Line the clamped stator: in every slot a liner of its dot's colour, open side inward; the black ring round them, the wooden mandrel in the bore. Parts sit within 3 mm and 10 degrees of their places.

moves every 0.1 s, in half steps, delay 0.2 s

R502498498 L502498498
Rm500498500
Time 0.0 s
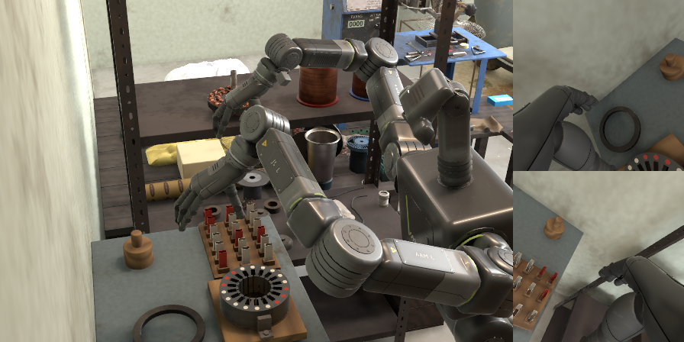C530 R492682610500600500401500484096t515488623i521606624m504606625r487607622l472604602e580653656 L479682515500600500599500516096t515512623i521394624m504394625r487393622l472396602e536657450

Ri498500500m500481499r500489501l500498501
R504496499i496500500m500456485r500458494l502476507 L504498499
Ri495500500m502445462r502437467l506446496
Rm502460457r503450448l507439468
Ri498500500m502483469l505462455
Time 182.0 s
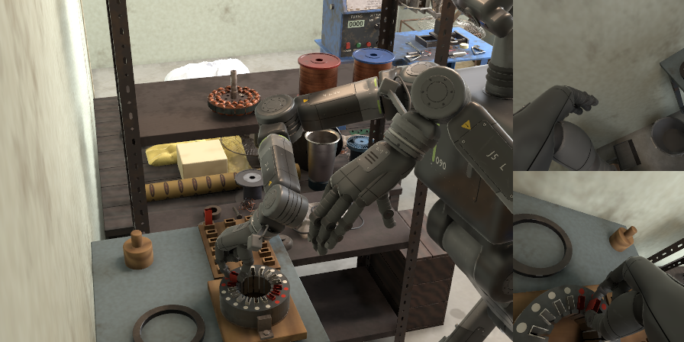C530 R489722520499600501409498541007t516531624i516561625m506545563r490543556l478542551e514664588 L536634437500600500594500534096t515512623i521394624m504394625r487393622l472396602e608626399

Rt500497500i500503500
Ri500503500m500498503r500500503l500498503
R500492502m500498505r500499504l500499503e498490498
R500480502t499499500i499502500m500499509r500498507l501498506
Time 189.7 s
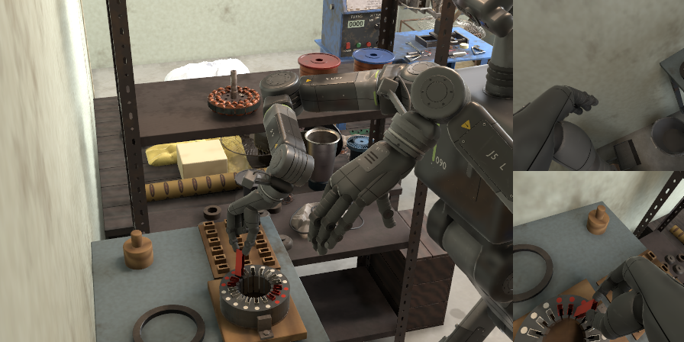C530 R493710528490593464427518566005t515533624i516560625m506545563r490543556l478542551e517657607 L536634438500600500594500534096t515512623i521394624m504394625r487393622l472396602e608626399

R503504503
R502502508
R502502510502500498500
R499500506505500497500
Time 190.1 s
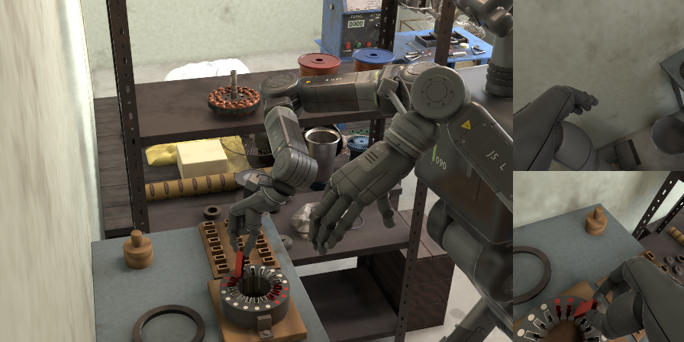C530 R493712529488593464427516567005t515533624i516560625m506545563r490543556l478542551e517657607 L536634438500600500594500534096t515512623i521394624m504394625r487393622l472396602e608626399

R496500491521504493500
R494498473539506491500
R495500460551506488500e470468376
R495500460551504490500e477452372
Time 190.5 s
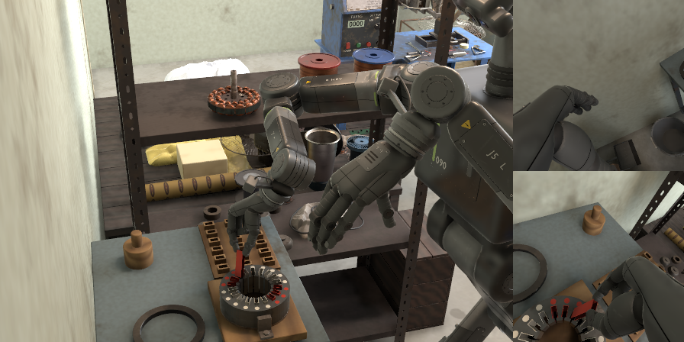C530 R493712530490595470428514568005t515533624i516560625m506545563r490543556l478542551e516657604 L536634438500600500594500534096t515512623i521394624m504394625r487393622l472396602e608626399

R497498476534502494500e489462414
hold
R501498506502500500500
hold
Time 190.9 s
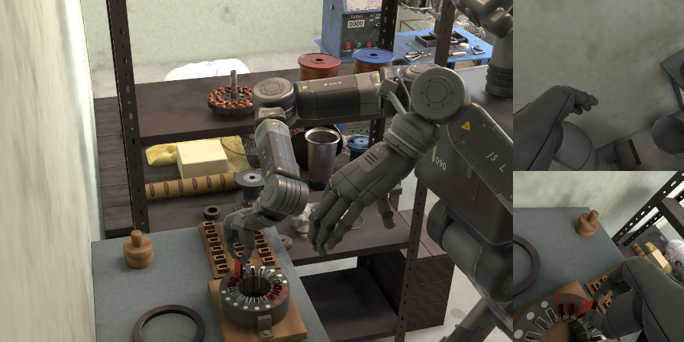C530 R492713523496600500431497572005t515533624i516560625m506545563r490543556l478542551e512651582 L536634437500600500594500534096t515512623i521394624m504394625r487393622l472396602e608626399

hold
hold
R502498498
R502500498
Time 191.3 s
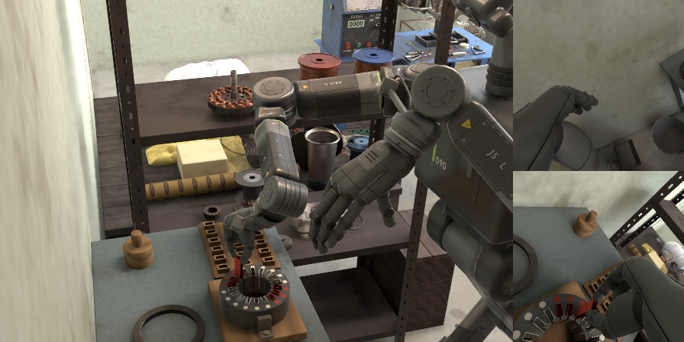C530 R492713524496600501431496572005t515533624i516560625m506545563r490543556l478542551e512650582 L536634438500600500594500534096t515512623i521394624m504394625r487393622l472396602e608626399

hold
hold
hold
R500512502e499494496
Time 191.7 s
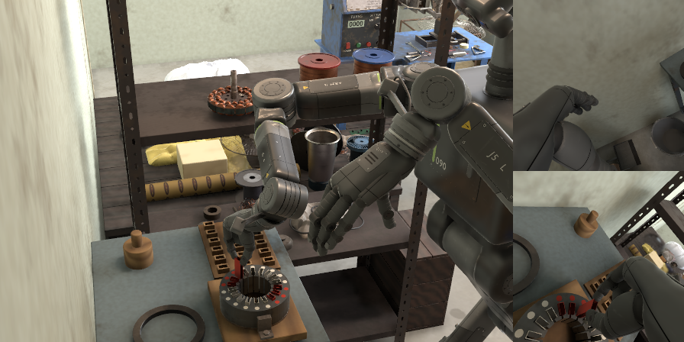C530 R492713523496600501431496572005t515533624i516560625m506545563r490543556l478542551e512651581 L536634437500600500594500534096t515512623i521394624m504394625r487393622l472396602e608626399

R500528502e499492488
R501538504e500500492
R503540503t501507498i501494499
R503530503t500502499i500498499
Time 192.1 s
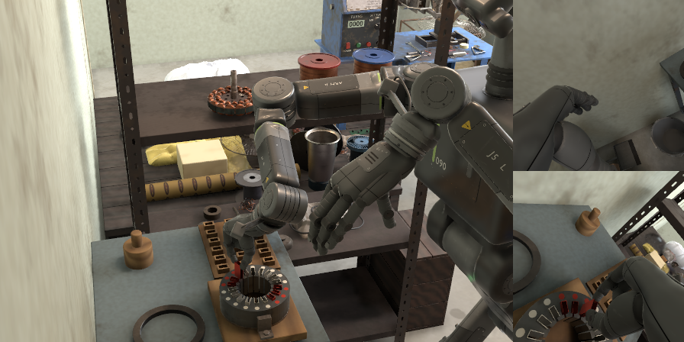C530 R492717523496600501431496572005t515533624i516560625m506545563r490543556l478542551e511650580 L536634437500600500594500534096t515512623i521394624m504394625r487393622l472396602e608626399

R500518502t500499500i500501500
Rt500498500
Rt500498500i500502500
R502498502t500498500i500502500
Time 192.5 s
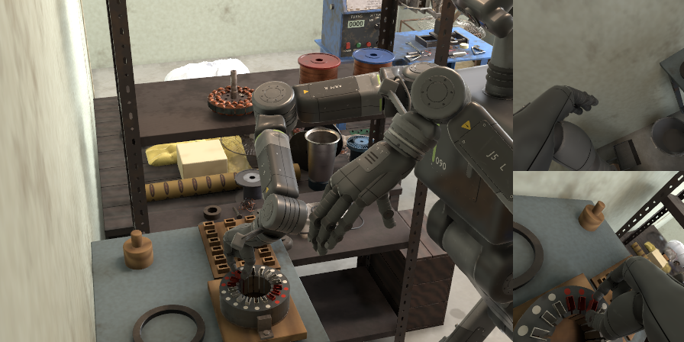C530 R492722523496600501431496572007t515532624i515562625m506545563r490543556l478542551e512652579 L536634437500600500594500534096t515512623i521394624m504394625r487393622l472396602e608626399

Rt500498500i500503500
Rt500497500m500500502r500499502l500499501
Rm500499507r500498506l501498505
Ri499501500m500499505r500498504l500499504
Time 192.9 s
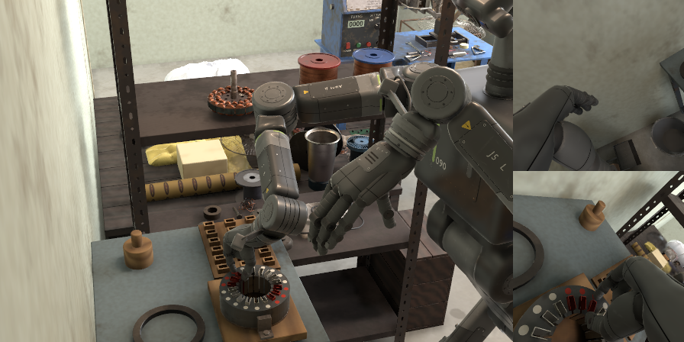C530 R492722523496600501431496572011t515529624i516564625m506545563r490543556l478542551e512652579 L536634437500600500594500534096t515512623i521394624m504394625r487393622l472396602e608626399

R501498504i499501500m500499507r500497504l500499503
R501498506m500500505r500498504l500500502
Rm500500505
Rl501500502
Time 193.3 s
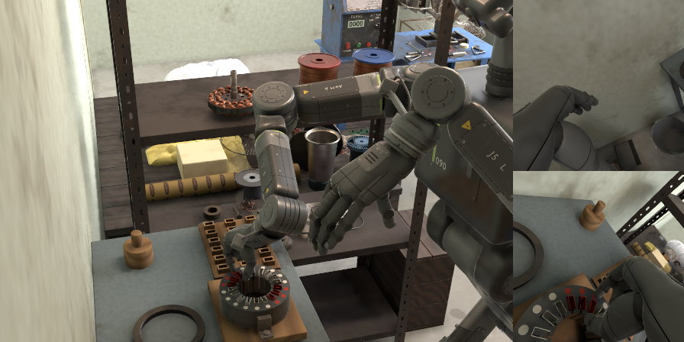C530 R492722523496600501431496572013t515527624i515566625m506543570r490540561l478540555e512652579 L536634437500600500594500534096t515512623i521394624m504394625r487393622l472396602e608626399

Rr500501502
Rl500500502
R500492502
R500480502
R500466502r500500501
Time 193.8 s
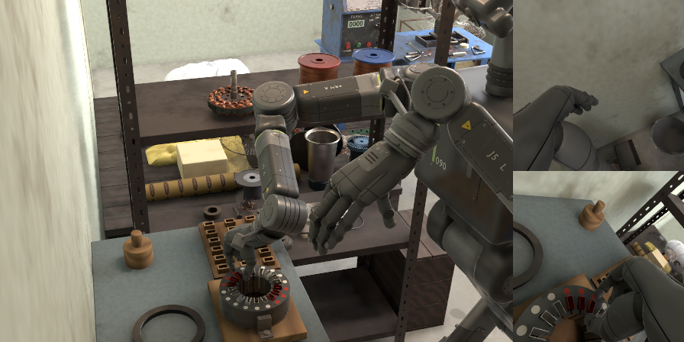C530 R492722524496600501431496572013t515527624i515567625m506543574r490540565l478540558e512652580 L536634437500600500594500534096t515512623i521394624m504394625r487393622l472396602e608626399

R500450500l501499501e496466501
R493448495e496452493
R486460491e497456488
R481476488e500474482
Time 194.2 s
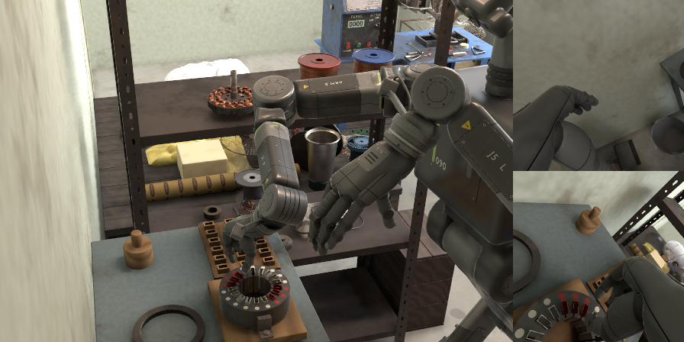C530 R492715523496600501431496572013t515527624i515567625m506543574r490540566l479539559e511649580 L536634437500600500594500534096t515512623i521394624m504394625r487393622l472396602e608626399

R485488489
R490494494
hold
hold
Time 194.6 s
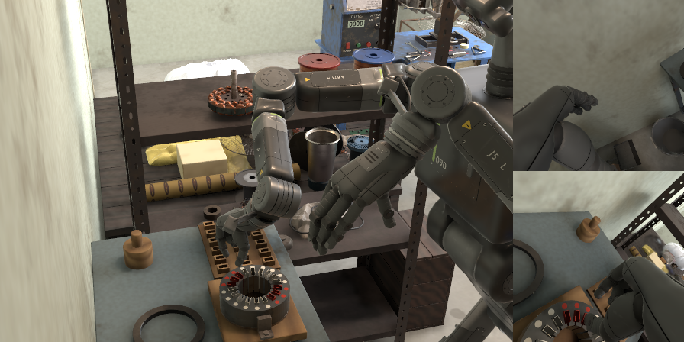C530 R488711521496600501431496572013t515527624i515567625m506543574r490540566l479539560e511643578 L536634437500600500594500534096t515512623i521394624m504394625r487393622l472396602e608626399

R500498502
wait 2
Rt500495501i500506502m499500505
Rt500484502i500518502m499503521
Rt500471501i505530501m498525543
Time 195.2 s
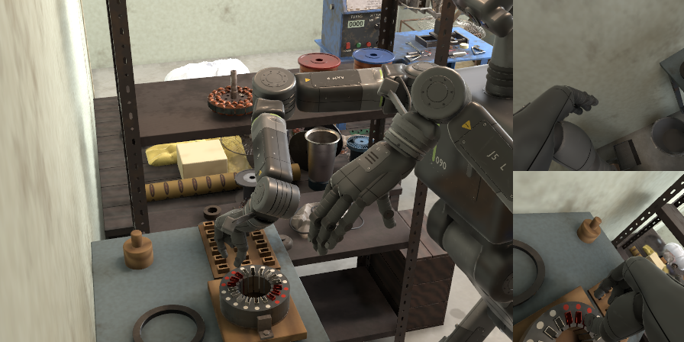C530 R488711521496600501431496572013t515527624i515567625m506543574r490540566l479539560e511643577 L536634437500600500594500534096t515512623i521394624m504394625r487393622l472396602e608626399

Rt500468498i505529498m498549543
Rt500476497i506520497m500551528
Ri505509497m502540508
hold
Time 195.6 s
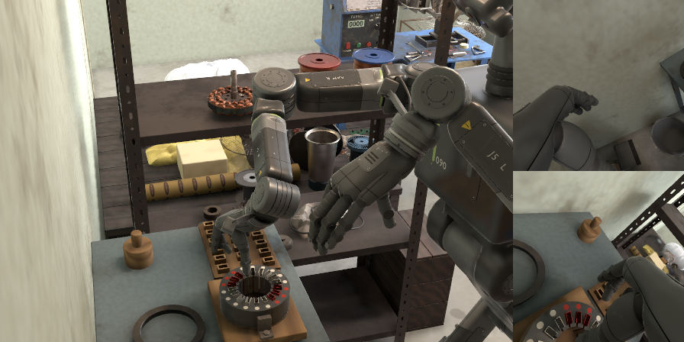C530 R488711521496600501431496572078t515496625i519600626m504577622r490540566l479539560e511643577 L536634437500600500594500534096t515512623i521394624m504394625r487393622l472396602e608626399

hold
hold
R491500496t500509502i501498500m500495500
R476502485500498500500i501493500m500489500
